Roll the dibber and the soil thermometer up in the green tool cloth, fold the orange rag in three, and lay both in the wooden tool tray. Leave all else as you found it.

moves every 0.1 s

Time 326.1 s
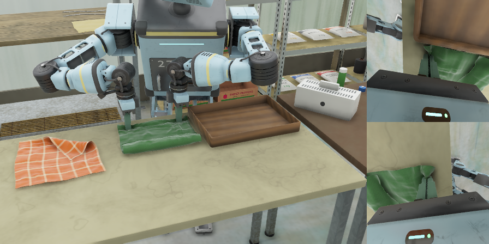C529 R444688577499600500472500596002e371644599 L493687592500600499529499404002e564622565

R501490496 L501490496
R502481492 L503482491
R504474487e506482486 L505474486501500500500
R507470479502500501500e509473479 L507469479502500500500
R508468473503500501500e514468476 L508469473503500501500
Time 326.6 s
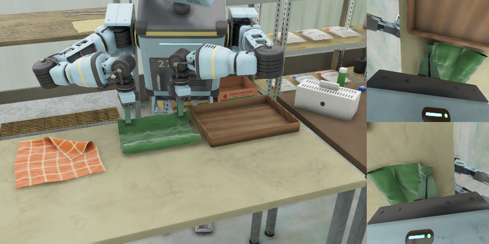C529 R446676570499600501472499596002e374636593 L495675585500600501529501404002e569615566

R510470467504500501500e517467476 L510471466503500501500
R511473462504500501500e522469476 L512473461504500501500
R513479459505500502500e524470477 L513479459505500501500
R513485457505500502500e529475477 L513485456505500501500
R514492455506500502500e533477478 L513492455506500502500
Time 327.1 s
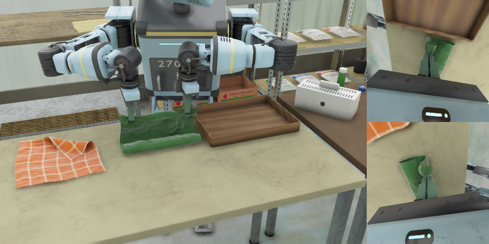C529 R452663549497599510472490595002e387620580 L501662564497599510528510405002e579611568

R513499456506500502500e535486480 L514500456506500502500
R513507457506500502500e537497482 L513508458506500502500
R512516461506500502500 L512516461506500501500
R510523467505500502500 L509523468505500501500
R507528475504500502500 L507528476504500501500
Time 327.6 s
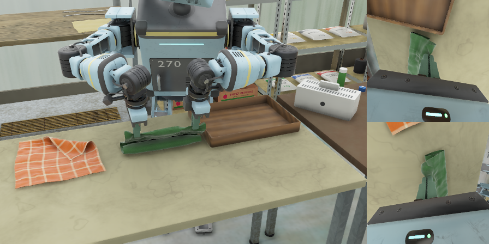C529 R459668528494597522472477593002e407618570 L508667543494597522528523407002e579617567

R505529482 L505529483503500501500
R504530487501500501500 L504528488e495512499
R502527491 L502525491
R502522494 L502521494500500500500
R501515496 L501515496
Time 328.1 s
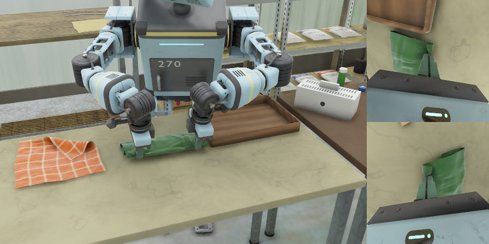C529 R460682521492597524473475593002e417625568 L510682536493597525528526407002e576624567

R501510498 L501509497
R500505498 L500505499
L500502500
R500500500501500500500
hold
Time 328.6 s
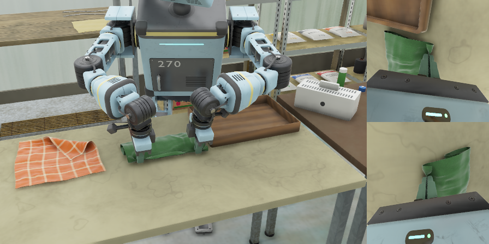C529 R461685520492597524473474593002e418626568 L510684535493597524528525407002e576625567

hold
R500500499500500500518 L500500499500500500518
R501500498 L501499498
R502497495497500499500 L502497494498500499500
R503493492494500498500 L502493492495500498500
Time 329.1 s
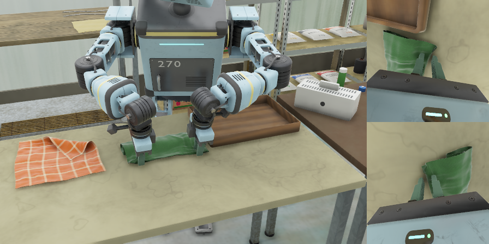C529 R461684519493597523472476593020e418626567 L511684534493597523528524407020e576625567

R502486493491500497500e486489502 L501486494491500498500
R501480497489500496500 L501480497488500497500
R500480501489500497500 L500480500489500497500
R499485503492500498500 L499485502493500498500
R499492502 L500492502496500499500
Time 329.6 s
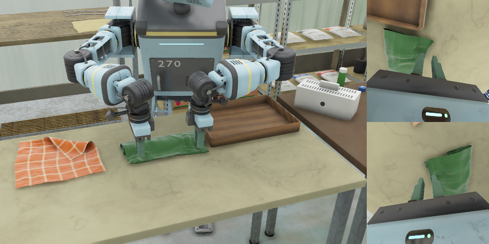C529 R462676518498600505472494596020e409621569 L511675533498600506528506404020e579618567

hold
hold
hold
R497500506500500499540 L499500506500500500540
R493500512499500499540 L499499513500500500540e504496501
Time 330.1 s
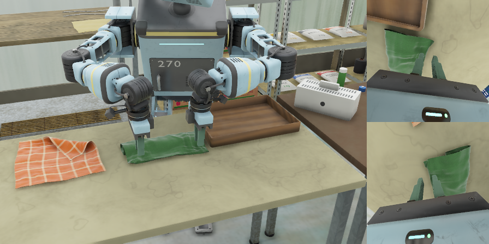C529 R461675519498600505472495596030e407621570 L511674534498600504529505404028e579618568

R488499521498500500540 L498498523499500499540e507494502
R484498529498500500540 L497498532498500499540e510495503
R481498532498500499500 L497498536498500500527
R482498531498500499500 L498497535498500500500
R487499524 L498498526498500499500
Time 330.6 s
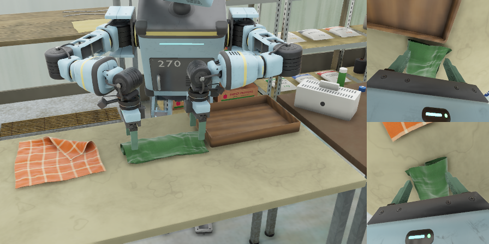C529 R453674533499600500472500596085e390621577 L510673550499600501529501404084e584615569

R492499515 L499499517
R496500507500500500500 L499500508
R499500502 L500500502
hold
hold
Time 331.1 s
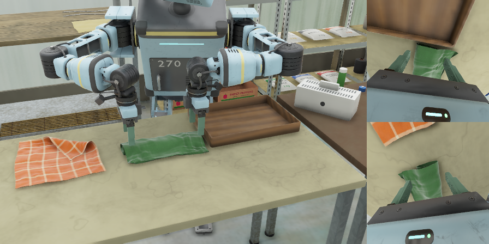C529 R451674537499600500472500596085e387621580 L510673555500600500529500404084e585615569

R497503499 L498503501
R494507499500499500500 L496507502500499500500
R493513499 L495513503
R495517499500499499500e496504503 L496517503500499500500
R497520500 L498520501
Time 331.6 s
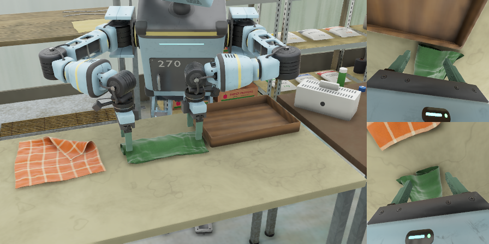C529 R448680537500600500470500596085e385623581 L508680556500600500530500405084e583618569

R499519500 L500519500e500508500
R500515500 L500515500e500505500
R500510500 L500510500
R500505500 L500505500
hold
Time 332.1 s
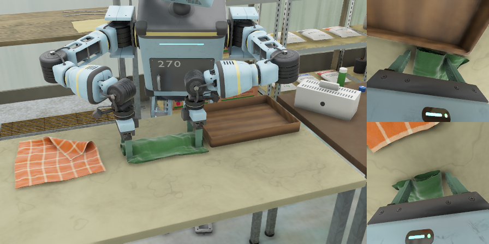C529 R448686537500600500470500595085e385626581 L508686556500600500530500405084e583621569

hold
R501502500500500500460 L500502500500500500460
R501503500500500500460 L499503500500500500460
R501503501500500500460 L499503500500500500460
R501501501500500500460 L499501500500500500460
R501500500500500500490 L499501500500500500490
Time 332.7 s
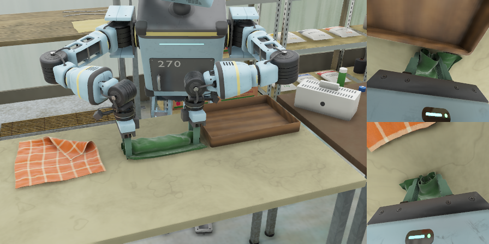C529 R448687537500600500470500595037e385627581 L507686556500600500530500405034e582622568

R501500500500500500490 L499501500500500500490
R500500500500500500490 L500501500500500500490
R500500500500500500490 L500500500500500500490
R500500500500500500491 L500501500500500500490
R500500500500500500490 L500501500501500500490
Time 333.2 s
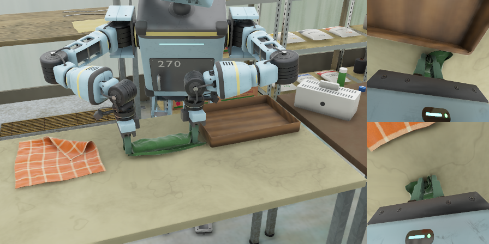C529 R448687537500600500470500595017e385627581 L507686556500600499530499405012e582622568

R500500500500500500492 L500501500501500500494
R500501500500499500495
R500501500500499500495
R500500500500500500495
L500500500
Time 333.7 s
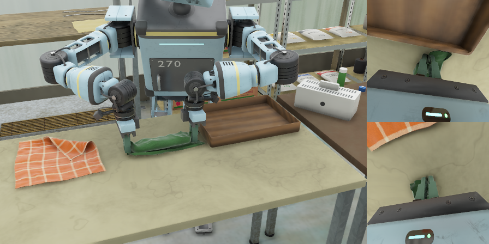C529 R448687537500600499470500595005e385627581 L507686556500600500530500405006e582622568

R501497500503500501500 L499497500502500501500
R501493501506500502500 L499493501505500502500
R500487502510500503500 L499488501510500504500
R499482503513500504500 L499483502514500505500
R499482504516500505500 L499482503516500505500
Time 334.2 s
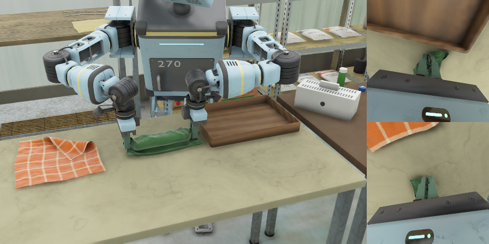C529 R448682538496599513470486594004e390625578 L507681557496599514530515406006e583622569

R499485504517500506500 L498484504517500505500
R499489505518500506500e524489487 L498488505517500506500
R499491505518500506500e523486489 L498491505517500506500
R499491505517500506500e526488488 L499492504517499505500
R499492504517500506500e526491490 L499492504517500505500
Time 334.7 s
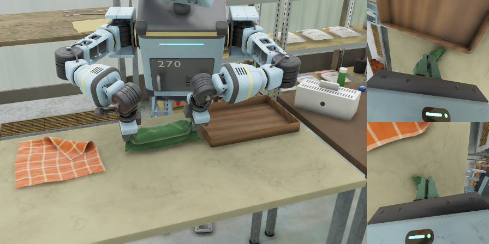C529 R447676541486588544474453584004e402619571 L506675559486589544527547416006e583626569

R500494501515500505500e527491491 L499495501515500505500
R501499498511500504500e524496493 L500500498511500504500
R502505492e521498494 L502506492505500502500
R504512488500500500500e520500494 L504512488500500500500
R505514485495500498490e512500497 L505514485495500498500
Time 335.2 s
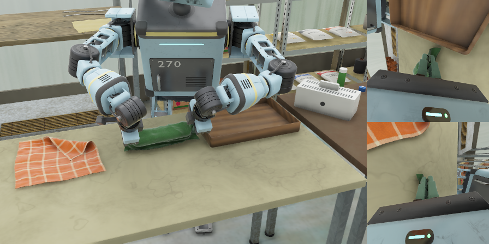C529 R448677538481580558477439576004e415617568 L507676556481579558524561424006e580630569

R505514485491500497500e503500499 L505514485491500497500
R504512487488500496500e492498502 L503511486487500496500
R504509489485500495500e483494504 L503508488485500495500
R504507490483500494500 L503507490483499495500
R504506491483500493500 L503507490482500495500
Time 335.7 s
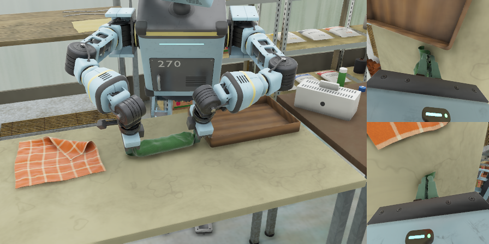C529 R450683531487592537473461588004e410615569 L509682549488592537528539412006e581627569

R504506492483500493500 L502506491483500495500e504488500
R503506493483500494500e475501509 L501506493483500495500
R502505496484500494500 L500505496483500495500
R502506499485500494500 L500505499485500496500
R502504500488500496500 L499503499489500497500
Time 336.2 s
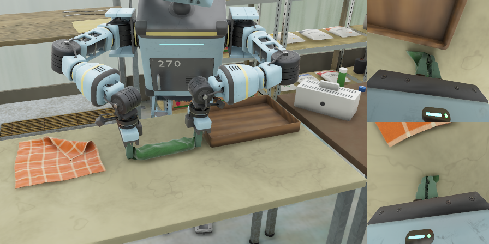C529 R451686528497600507470493595004e396615574 L510685546498600507530507405006e583622569

R501503501493500497500 L499504499493500498500
R501502500497500498500
L499502499499499500500
hold
hold
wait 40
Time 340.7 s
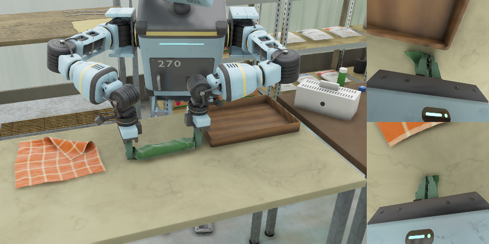C529 R451686527500600500470500595004e393615576 L510686546500600500530500405006e583621569

R501501500500500500540 L500502500500500500540
R501500500500500500540 L500502500500500500540
R500499500500500500540 L501500500500500500540
R498496500500500500540 L502495500500500500527
R497489500500500500540 L502488501
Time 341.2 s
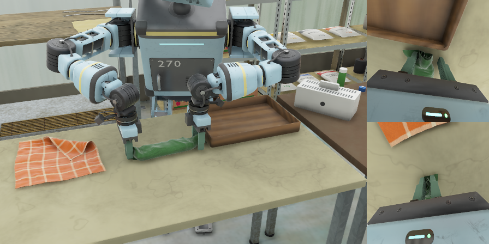C529 R451685527500600500470500595021e393614576 L511684546500600500530500405052e584621569

R497482499500500500539 L502482501
R496477497500499500500 L500477499
R494474494e498485502 L496475496500499500500e494484498
R491478488500498500500 L484478490500497500500
R488485481500496500500 L473485484500495500500
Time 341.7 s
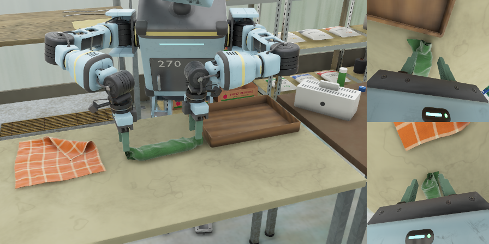C529 R447673524500600499468500595052e392609577 L507672544500600500533500406052e581615568

R485493475500494500500 L462493478500494500500
R484496471500493500500 L457497475500494500500
R484498471500494500500 L457498476500494500500
R486498474500494501500 L460498477500494500500e451498499
R489498481500496501500 L470499483500496500500
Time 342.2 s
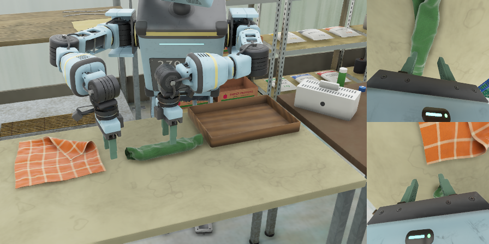C529 R439671509500600500457500590052e397610574 L485670531500600500543500410052e556614565

R493498488499497500500 L481499488499497500500
R496499494 L491500494
hold
hold
hold
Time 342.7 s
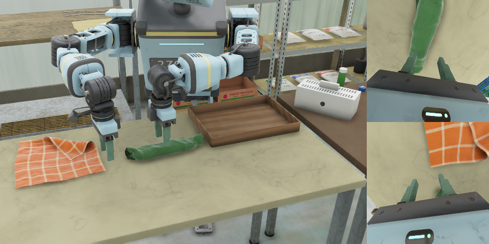C529 R438670507500600499455500589052e398610573 L481670529500600500545500411052e549614566

L500500500
B501497498
B502491496
B504485493
B505479490
B506474488
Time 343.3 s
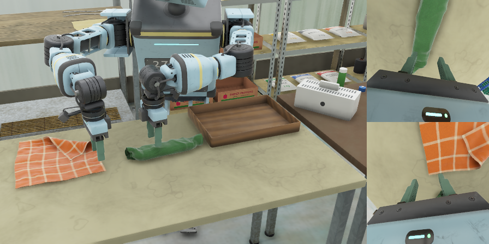C529 R428670507500600499457500590052e390610574 L473670528500600499543500410052e541614563

B507471486
B508468485
B508466484
B508465484
B508466483
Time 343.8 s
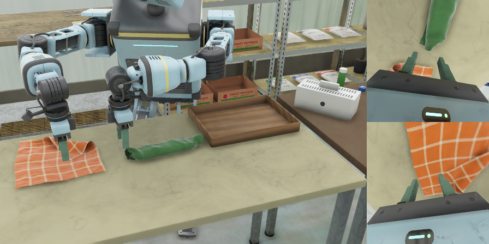C529 R401671507500600499462500593052e367610576 L446670525500600500538500407052e517614557

B508467484
R501500500 B508470485
B507473488
B505478490
B504483492
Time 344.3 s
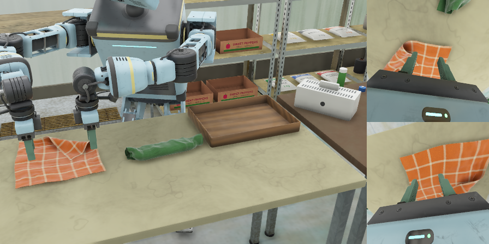C529 R377671509500600499467500594052e347610580 L423670524500600500533500406052e495614552

B503489494
hold
hold
hold
hold
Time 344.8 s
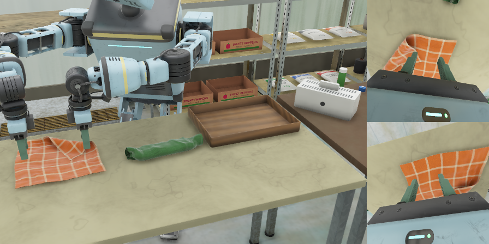C529 R373670509500600499468500595052e343610580 L419670525500600500532500405052e491614552

hold
hold
hold
hold
R499507500500500500490 L500507500500500500490
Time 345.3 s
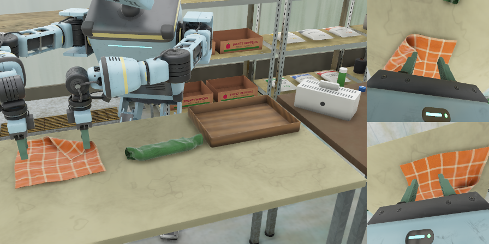C529 R373671509500600499468501595052e343610580 L419670525500600499532500405049e491614552

R498515500 L500515501
R497525500 L501524501
R497530499 L501529501500501500500
R497529499500501500500 L501529501
R499523500 L500522501
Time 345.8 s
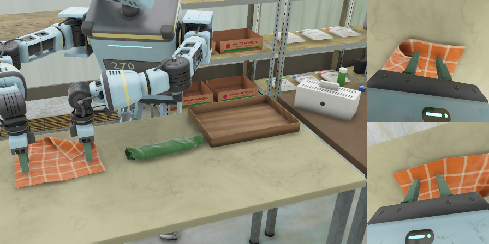C529 R371685509500600500469500595042e343617580 L419684525500600500531500405042e491621552

R500516500 L500515501
R500509500 L500509501
R500504500 L500504500
hold
R500503500501500499500
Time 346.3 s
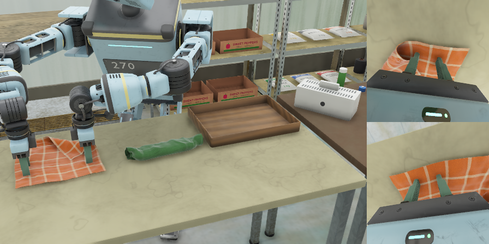C529 R371687509500600500469500595042e344619580 L419686525500600500531500405042e491624552

hold
hold
R499503502500500500490 L499504502500500500490
R498503505500500500490e494497504 L498504505500500500490
R497502508500500500490e492496505 L498503507500500500490e499498499
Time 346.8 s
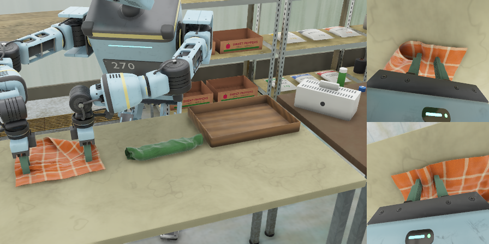C529 R371687510500600500469500595025e343619580 L419686527500600500531500405027e491624552

R496502509500500500490 L498502509501500500490
R497502508500500500490 L497502509501500500490
R497501507501500500490 L498502507500500500490
R498501504501500500494 L499501504500500500491
R499501502500500500494 L500501501500500500494
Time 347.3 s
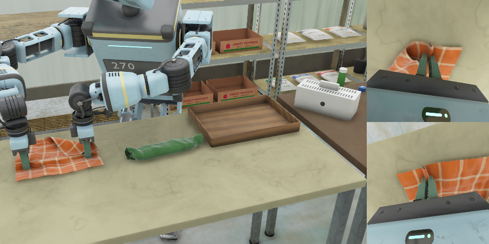C529 R370687513500600500469500595003e339618583 L418686530500600500531500405002e491623552

L500502500
R499501500500500500495 L500502500500500500495
hold
L500501500
R499496501 L500497501
R498490503 L500490503
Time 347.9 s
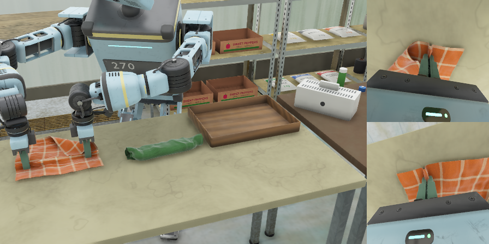C529 R370687514500600500469500595002e339618583 L418686530500600500531500405002e491623552

R496480504 L500480505
R495472506 L500472507
R495465507e492482507 L500465508
R495461506e494479506 L500461508501500499500
R495457506e494478506 L499458507e500474502
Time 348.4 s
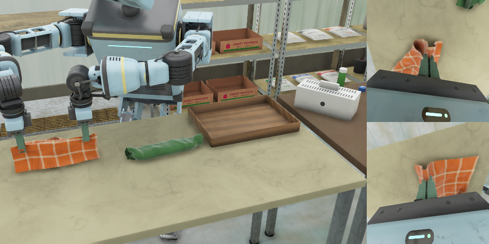C529 R368671517501600500469501595002e335610587 L417670533499600499531500405002e493614551

R495456506e496479506 L499457507e499484502
R495455506500500501500 L499455507e496477503
R496456506 L500457507e497470504
R495457506 L500457506
R495460506 L499460506
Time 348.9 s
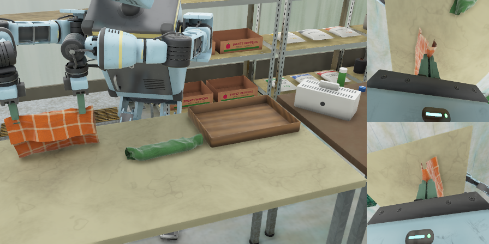C529 R367646520501600500469501595002e333599590 L416645537499600500531500405002e491601553

R496471504 L500472505
R497480502 L500481503
R497491501 L501491501
hold
R498500499
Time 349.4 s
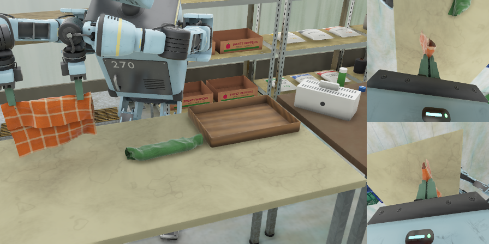C529 R366637522501600500469500595002e333595591 L416636538499600500531500405002e490597554

hold
hold
hold
hold
hold
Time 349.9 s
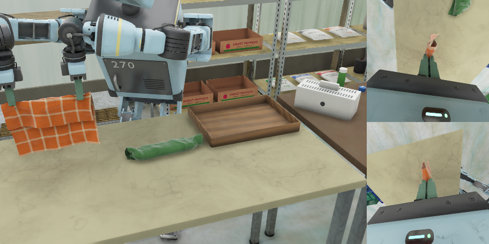C529 R366637522501600500469500595002e334595591 L416636538499600500531500405002e490597554

hold
hold
hold
hold
hold
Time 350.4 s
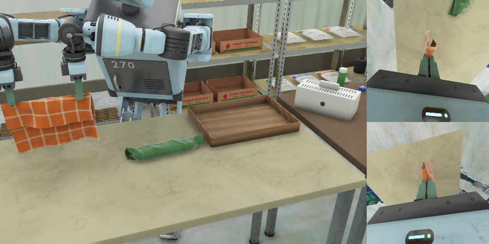C529 R366637522501600500469500595002e334595591 L416636538499600500531500405002e490597554

hold
hold
hold
hold
hold
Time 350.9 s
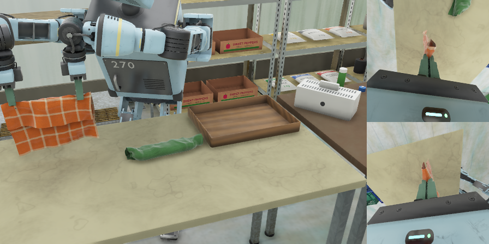C529 R366637522501600500469500595002e334595591 L416636539499600500531500405002e490597554

hold
hold
hold
hold
hold
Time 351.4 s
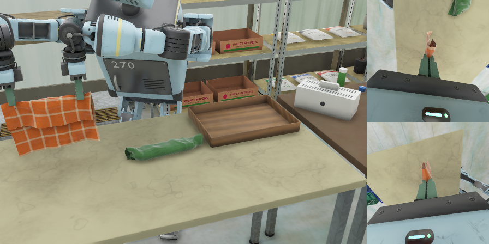C529 R366637522501600500469500595002e334595591 L416636539499600500531500405002e490597554

hold
hold
hold
hold
hold
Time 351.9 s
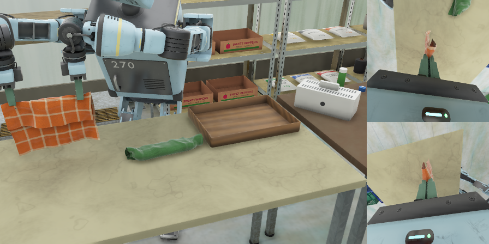C529 R366637522501600500469500595002e334595591 L416636539499600500531500405002e490597554

hold
hold
hold
hold
hold
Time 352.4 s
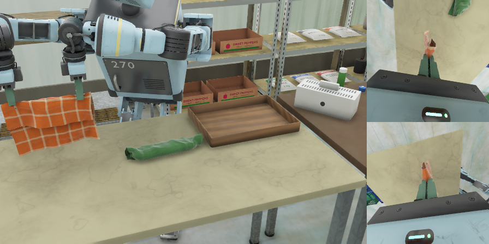C529 R366637522501600500469500595002e334595591 L416636539499600500531500405002e490597554

hold
hold
hold
hold
hold
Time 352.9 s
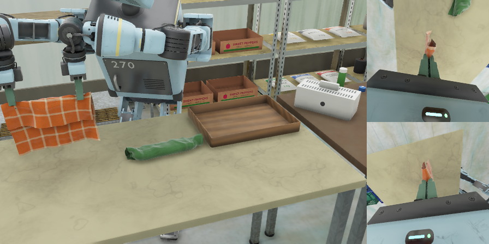C529 R366637522501600500469500595002e334595591 L416636539499600500531500405002e490597554

hold
hold
hold
hold
hold
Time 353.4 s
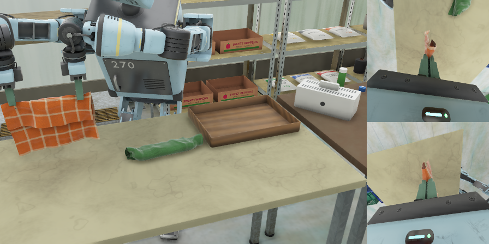C529 R366637522501600500469500595002e334595591 L416636539499600500531500405002e490597554

R498504498 L502504499
R499509497 L502509498
R500516494 L503516495
R501521490 L505521491
R503522485 L507522486
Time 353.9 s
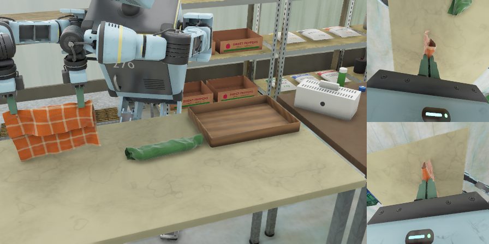C529 R367645519501600500468500595002e335598589 L417643536499600500531500405002e491600553

R504521480 L508522481
R506522476e519508484 L509523478e504509497
R506523475e522508482 L510524476
R506525475e522512483 L510525475
R506527475e525514482 L510527476
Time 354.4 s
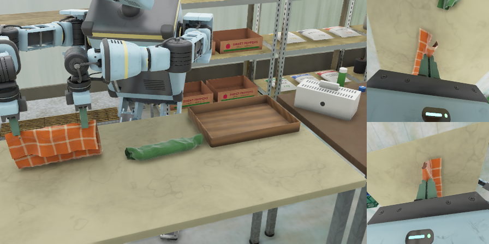C529 R372657507501600500469500595002e345604580 L421656523499600500531500405002e492606552

R506530477e523516486 L509530478499500499500
R504528480498500500500e518516489 L508529481498500499500
R501526490495500499500e499512499 L505527491496500498500
R497522500491501498500e477510511 L501522501492500497500
R493518512487501497500e458507524 L497519513488500495500
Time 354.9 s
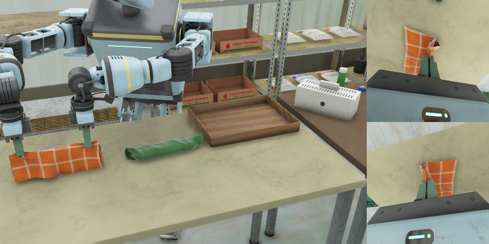C529 R373670502503600491469509595002e348611578 L422669518502600491531491405002e493613551

R491515520485500495500e451507531 L494515520486500495500
R491514520484500494500e453507536 L494514521485500494500
R492516518484500494500 L495516519484500494500
R494515514484500495500 L496515514484500495500
R495515512485501495500 L497515512486500495500
